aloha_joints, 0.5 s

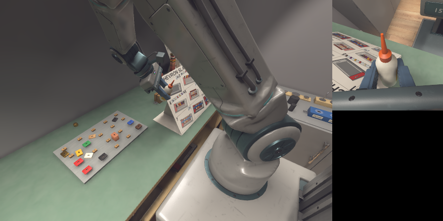R joints -48 37 -62 121 -1 60 -37, 378 -114 245, -44 -46 -77, -45 85 -25, 31. Torso joints 586. Base. Camera 82 300 562, 46 -63 -62, -80 -60 1
[-0.832, 0.653, -1.088, 2.120, -0.024, 1.049, -0.653, 0.28, 0.586, 0.000, 0.000, 0.000]

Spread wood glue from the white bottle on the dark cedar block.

[-0.971, 0.534, -1.348, 2.076, -0.063, 0.986, -0.476, 0.24, 0.586, 0.000, 0.000, 0.000]
